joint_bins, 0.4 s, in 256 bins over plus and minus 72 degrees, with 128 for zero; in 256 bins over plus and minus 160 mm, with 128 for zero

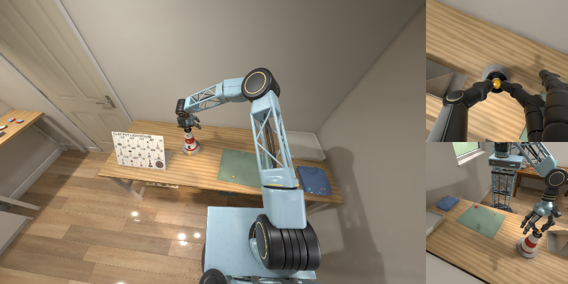R joints -1 62 51 89 99 -46 -19, 792 431 305, 38 10 -92, 26 -97 0, 13, tips 0 -20 175, 30 95 176, 0 17 177, -30 95 176. Torso joints 740. Camera 16 206 1085, 63 2 -78, 3 -100 0

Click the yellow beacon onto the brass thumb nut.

128 128 128 128 128 128 128 0 128 128 128 128 128 128 128 128 128 128 128 128 128
